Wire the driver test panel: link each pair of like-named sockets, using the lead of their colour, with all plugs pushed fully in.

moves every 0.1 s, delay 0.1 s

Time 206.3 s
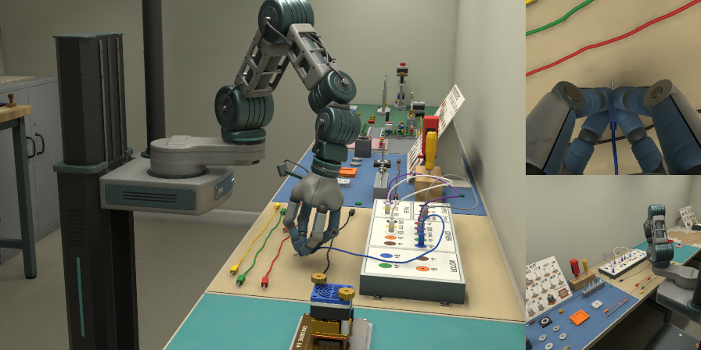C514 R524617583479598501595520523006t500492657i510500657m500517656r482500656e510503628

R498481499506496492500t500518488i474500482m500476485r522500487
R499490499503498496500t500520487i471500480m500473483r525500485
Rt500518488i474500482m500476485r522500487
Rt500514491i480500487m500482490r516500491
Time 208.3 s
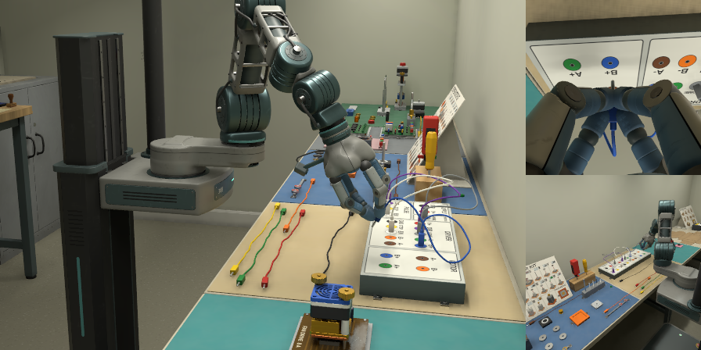C514 R559599568549587490576463554006t500492657i509500657m500517656r482500656e500500623

R505526498497498495500
R501519500
R499510500t500518488i474500482m500476485r522500487
Rt500514492i480500487m501482490r516501492
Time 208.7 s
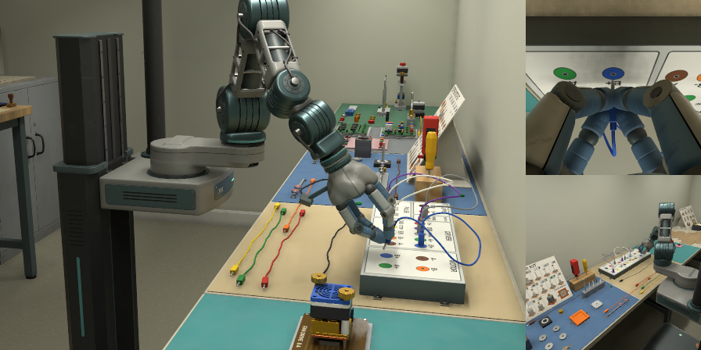C514 R561608568554583489572460557006t500492657i509500657m500517656r482500656e502504617

hold
hold
R502504501t500517490i476500484m501478487r520501489
R503507501t500519488i473500481m501475484r523501486
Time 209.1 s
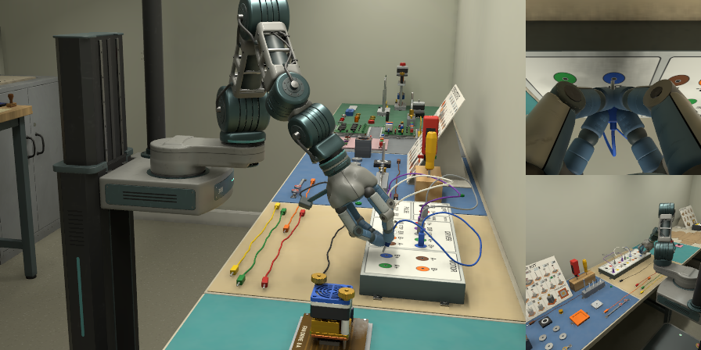C514 R561609568554583489572461557006t500492657i510500657m500517656r482500656e502504617

R504506500500500499500i472500481m501474484r524501486
R504503500
R504503500500500500500t500522486i469500477m501471481r527501483
R505504500500500501500t500524483i466500473m501467477r531501479
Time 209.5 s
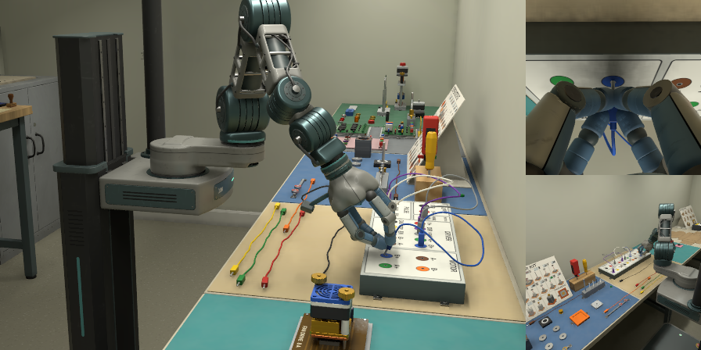C514 R562610568555583488572460557006t500492657i509500657m500517656r482500656e503505616

R501504500500500502500t500526481i463500469m500464474r534500476
R496501501501500503500t500522485i469500477m501470480r527501483
R492501502501500504500m501471481
R491501502501500506500t500524484i466500474m501468478r530501481
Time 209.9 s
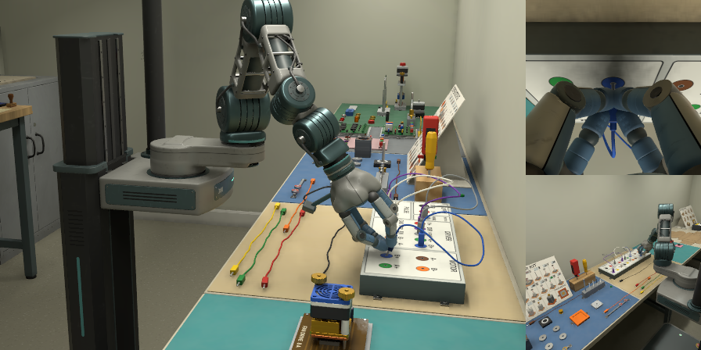C514 R562611568552584489573462557005t500493657i509500657m500516656r482500655e503505617

R494502501503500511500t500525482i463500470m500465474r534500476
R499502500504500517500
R501504499504500520500t500525482
R501505500504501520500m500466475
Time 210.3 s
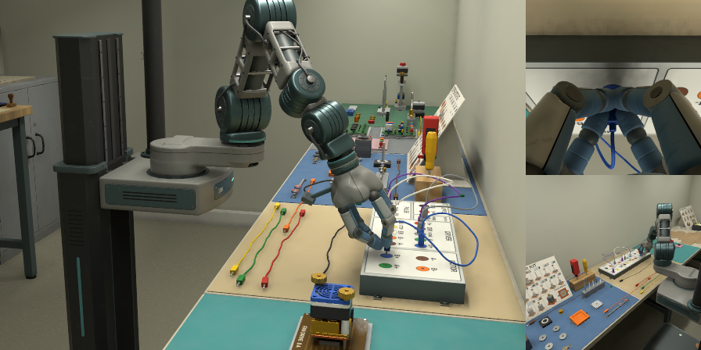C514 R560611568537593492578473556004t500493656i509500657m500516655r482500656e508505619

R502504499504501520500
R501503500504500520500i464500471r534500476
R501502500504500516500t500515488i474500480m500475483r526500483
R500501500503501511500t500497497i497500494m500493496r509500495
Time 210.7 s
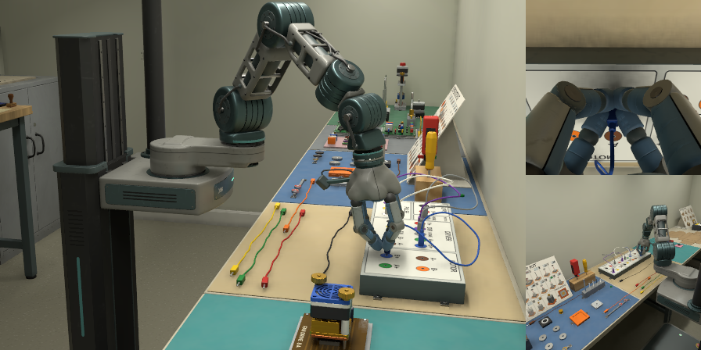C514 R561611568511599498583492555003t500493656i509500657m500515655r482500656e516509617

R499500500501501506500t500484501i514500500m500507502r496500501
R500498500500500503500t500483502i516500501m500508502r494500502
R501495500500500502500m500509502r495500502
R503491499501500502500m500507502r496500502
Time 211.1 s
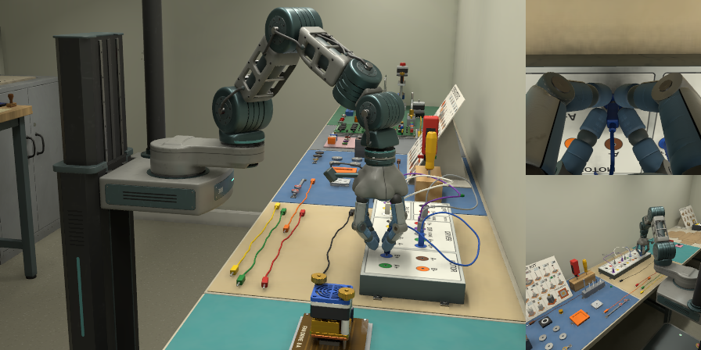C514 R561611568504600499584497554024t500478657i521500656m500521657r478500657e518510617

R507490498501500502500m500502501r499500501
R511492497500500502500i500500501m500499500
R509496498500500502500t500501500r501500499
Ri499500500
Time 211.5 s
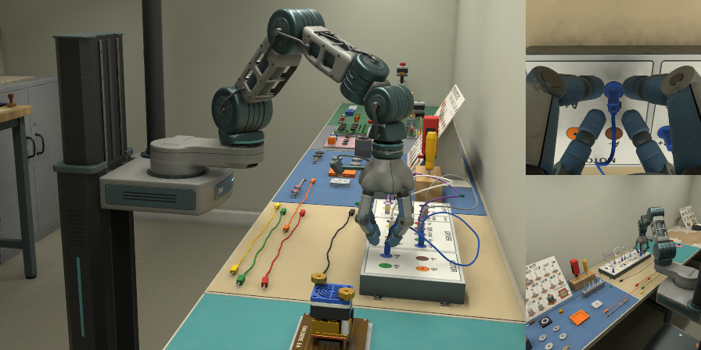C514 R564607567501600500584499554031t500475657i525500657m500525658r476500658e520512616

R500500500
Rt500505500i494500500m500494500r505500500
Ri495500500
Rt500505500i495500500m500494500
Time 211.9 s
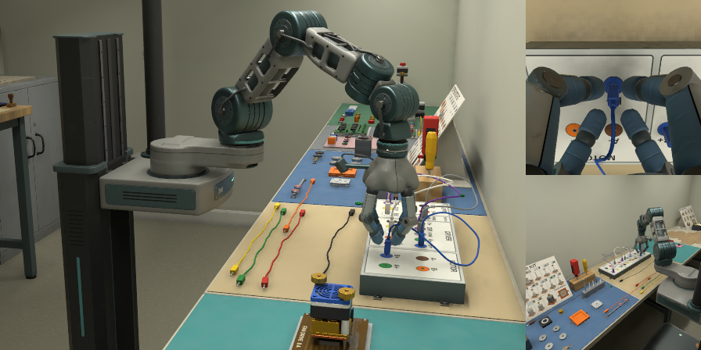C514 R564607567500600500584500554025t500478657i522500658m500522658r478500657e520512616

Rt500505500i495500500m500494500r505500500
R500501500t500505500i495500500m500494500r505500500
Rt500505500i495500500m500494500r505500500
R500500500t500505500i495500500m500497500r505500500
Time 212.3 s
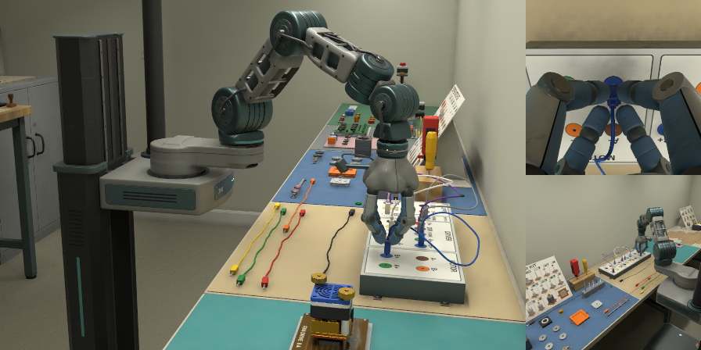C514 R564607567500600500584500554013t500484658i517500658m500515658r484500658e521512616

Rt500505500i495500500m500500499r500500499
Rt500500499i495500500
Rt500505497i493500496m500490495r509500496
Rt500506497i492500495m500488495r511500496
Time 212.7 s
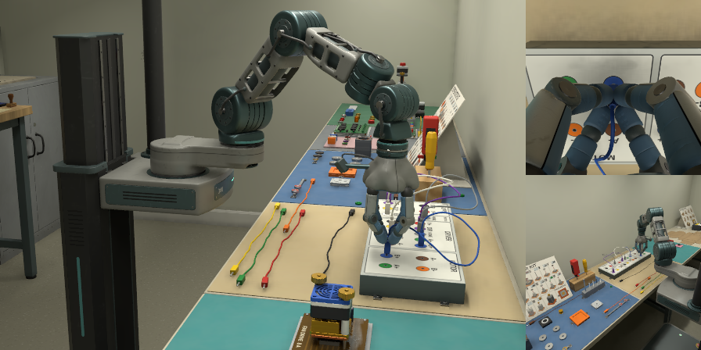C514 R564607567500600500584500554010t500487658i513500658m500515658r484500657e520512616

Rm500490496
Ri493500496m500492496r509500496
R500502500t500505498i492500496m500491496r510500496
Rt500506497i491500495m500490495r511500494
Ri491500495m500489495r512500494e501502502
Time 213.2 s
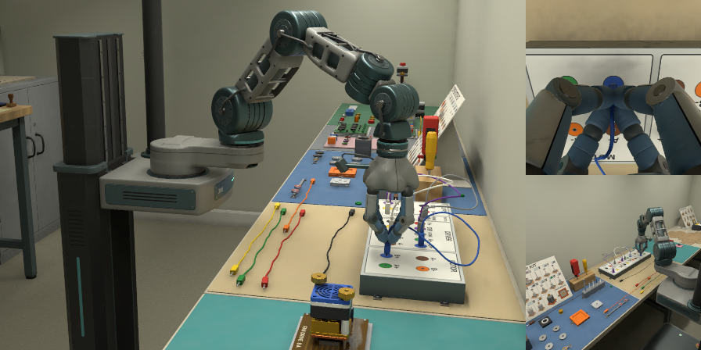C514 R564607567500600500584500554003t500489657i509500656m500511656r487500657e520512616

Rt500507497i490500495m500487494r513500493
R500503500t500507496i490500494m500486493r514500492
R499504500t500508496i489500494m500485492r515500492
R499506500t500509495i487500493m500484491r517500491
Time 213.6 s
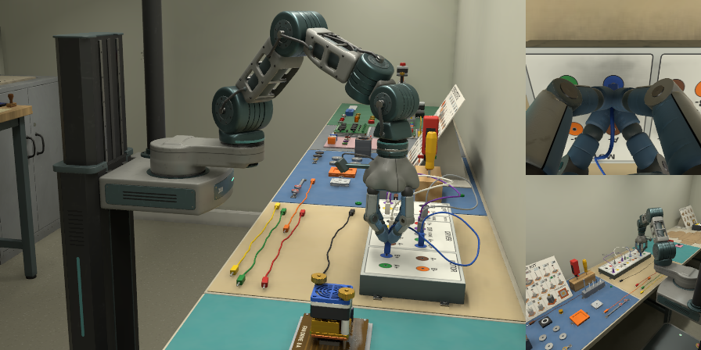C514 R564607567501600500584500555000t500490656i508500655m500509656r488500657e521512617

R499509500t500510495i486500492m500484491r518500490
R499512500t500510494i485500491m500483490r519500489
R499514500t500511493i484500490m500482489r520500488
R499516500t500512493m500481488r521500487
R500517500i482500489m500480488r522500487
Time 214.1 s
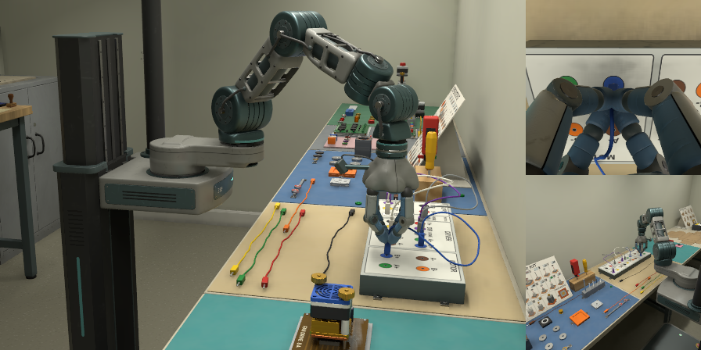C514 R564608567501600500584499555000t500490656i508500655m500509656r488500657e521512616

Rt500513493i481500488m500479487r523500486
Rt500514492i480500487m500478486r524500485
R500514499i479500486m500477485r525500484
Rt500515491i478500485m500476484r526500483
hold
R500511499t500508495i487500491m500485490r517500489
R500507499t500495499i504500499m500502498r500500497
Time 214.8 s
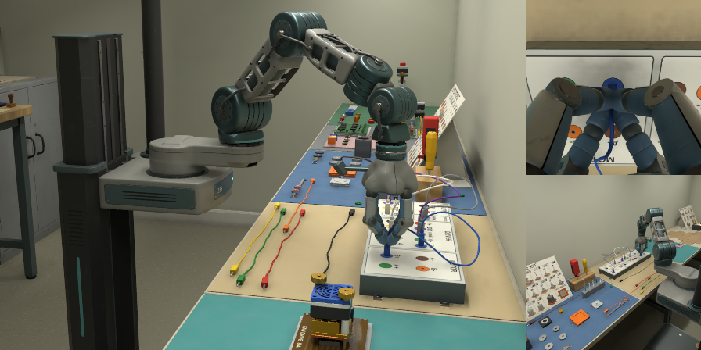C514 R564608567501600499584499555000t500490656i508500655m500509656r488500657e521512616

R500504499t500485501i516500502m500515501r488500500
R500500499t500484502i518500503m500517502r485500501
R500496499t500486502i519500503m500518503r484500502
R500492500t500495502i508500502m500508502r492500502
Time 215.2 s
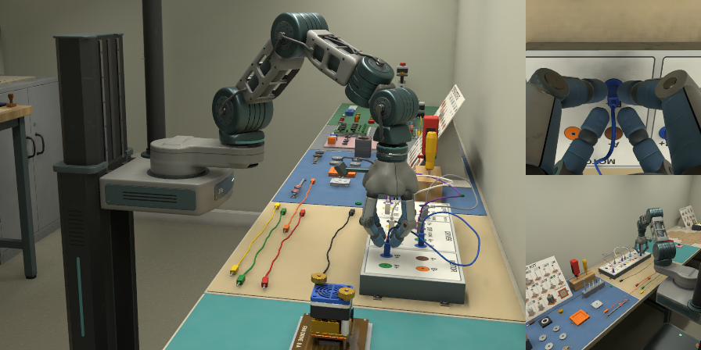C514 R564608567500600500584500554030t500475657i524500657m500524657r476500657e521512616

R500487500t500499501i502500501m500502501r498500501
R499480500t500501500r501500500
R498470500500499500500r502500500
R495465499499496500500m500499500
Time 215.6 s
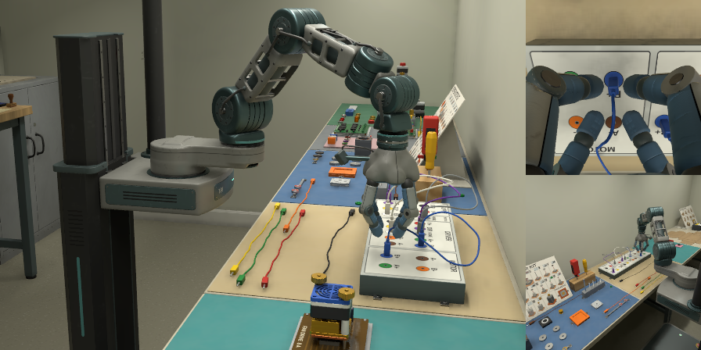C514 R564599567500600500584500555033t500474657i526500658m500526658r474500658e519509618

R489475497497491501500
R483488495495486501500
R479496495495483502500
R477499494494483502500
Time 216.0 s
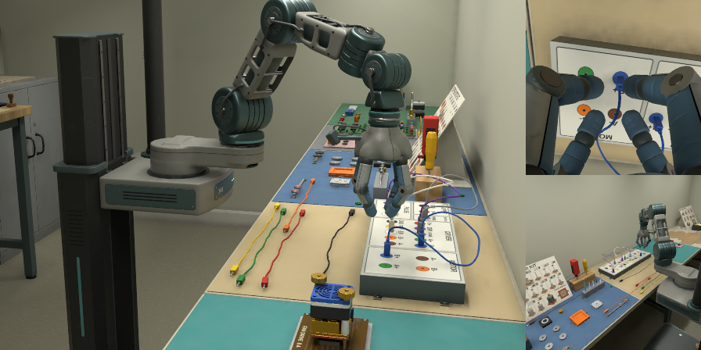C514 R557592565500600494572504569033t500474657i526500658m500526658r475500658e514504622

R476500494494483502500
R477500495494483503500
R477500494494483503500
R477500494495483504500e491494511
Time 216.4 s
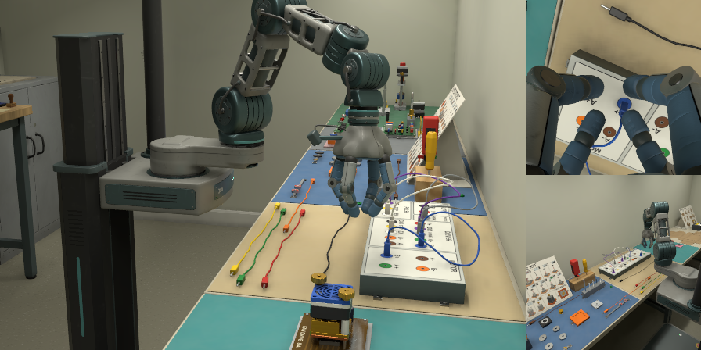C514 R547592562499599485552513585032t500474657i526500658m500526658r475500658e509500626

R477499494495483504500
R478499495495483504500
R477499495494483505500
R477500495494484505500
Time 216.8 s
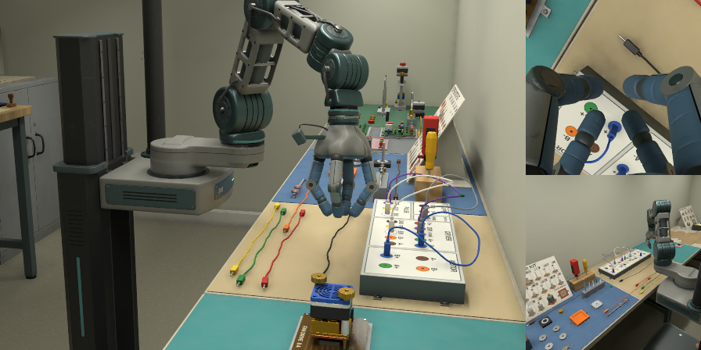C514 R537592560498597477527523593032t500474657i526500658m500526658r475500658e505497630

R478500495495484505500
R477499494495484506500
R477499494495484506500
R478499496495484506500
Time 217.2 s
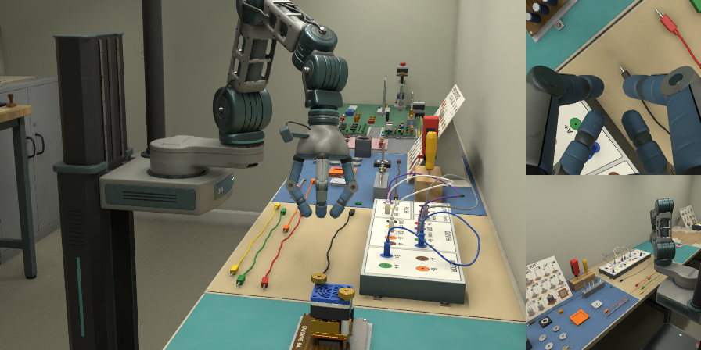C514 R527591557497595469502531595032t500474657i526500658m500526658r475500658e500495633

R478500496495484507500
R480500495495484507500
R484499496495487506500e483495498
R486500497496490505500e473494490
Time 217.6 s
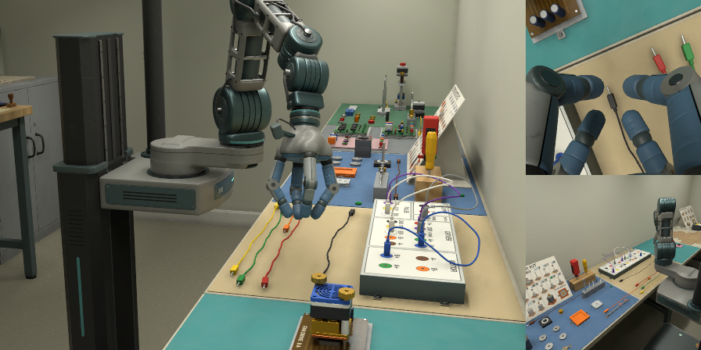C514 R519591555496592461478537590032t500474657i526500658m500526658r475500658e495493635

R486501496497491504500e469496487
R485504497497490505500e469497484
R484508498497488506500e468498481
R481513496496486507500e470499477
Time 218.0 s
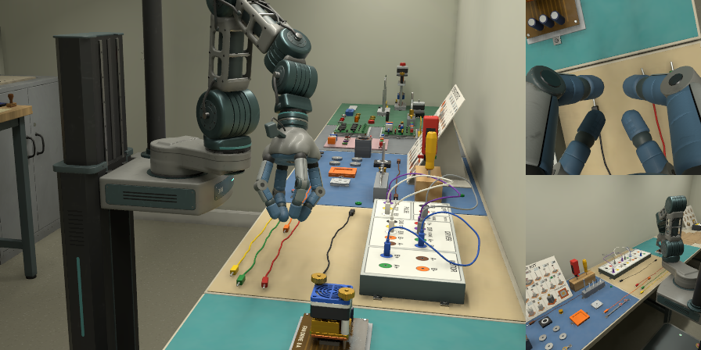C514 R512593554495589456461539583032t500474657i526500658m500526658r475500658e482492628

R480520496496485508500e477501475
R482525497496486508500e489502475
R488529498496488507500e500504473
R492530499497490505500e507506472
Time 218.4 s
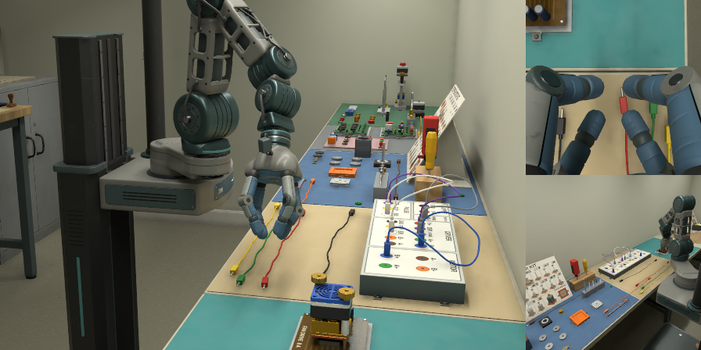C514 R505603552495586449441539571032t500474657i526500658m500526658r475500658e476493617

R495527500498494503500e511507478
R498521501499497501500e513508485
R501512501e508505493
hold
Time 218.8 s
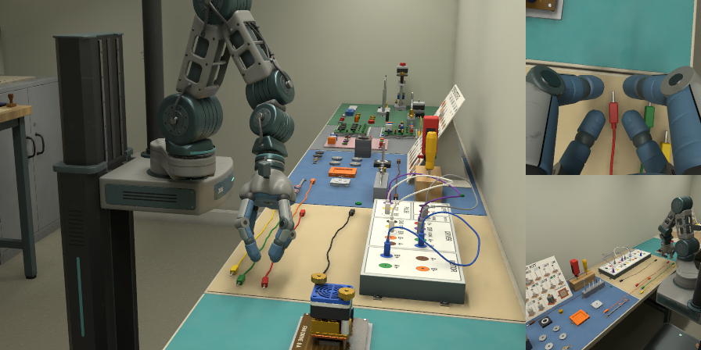C514 R503612552495585447436538567032t500474657i526500658m500526658r475500658e481496610

R500500501501500500500
hold
hold
R500517503
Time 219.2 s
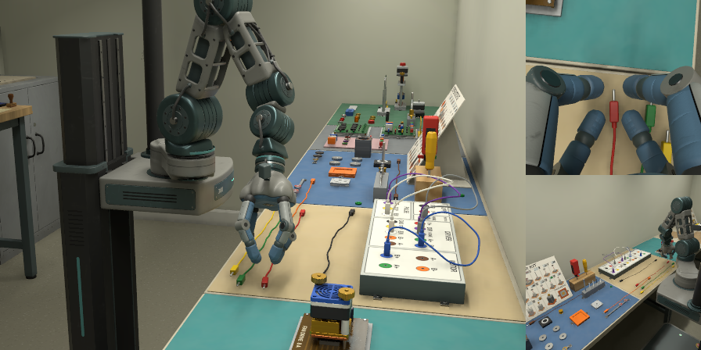C514 R503612552495585448436538567032t500474657i526500658m500526658r475500658e481496610

R500533505499500501500e529518486
R501531504e525518488
R500518502500500500500t500505500i494500500m500494500r505500500e514512493
R500509501e505506496
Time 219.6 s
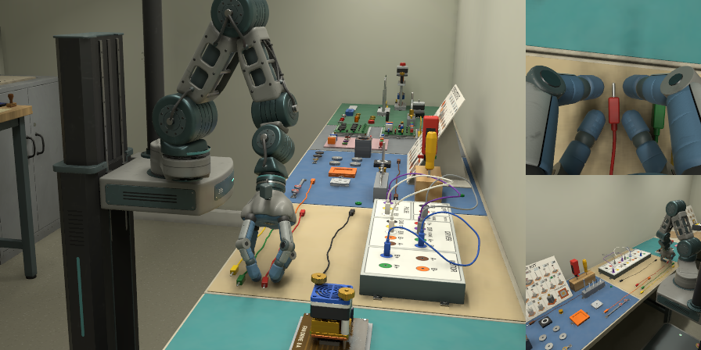C514 R503623553494584447436538567030t500475657i525500658m500523657r477500657e491502606

R500507500i494500499r504500500e502505497
Rt500505500i494500499m500503501r497500501
Rt500505500i494500500
Rt500505500i495500500
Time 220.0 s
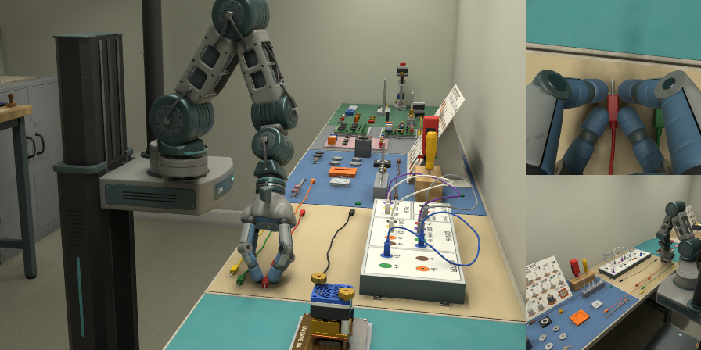C514 R503623553495585447436538567018t500482657i518500657m500519656r481500656e490502605

Rt500505500i495500500
Rt500505500i495500500e500503498
Rt500505500i495500500
R499503500t500505500i495500500e497503500
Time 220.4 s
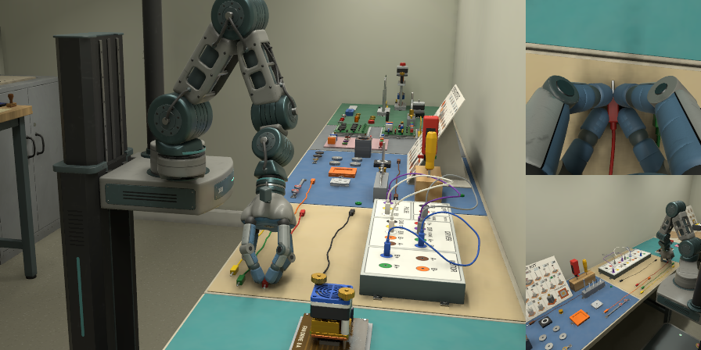C514 R503623553495585447436538567013t500487658i512500658m500519656r481500656e490503605

Rt500505500i495500500e497503500
Rt500506500i494500500
Rt500504497i493500496m500498499r502500499
Rt500511492i482500488m500487494r513500494
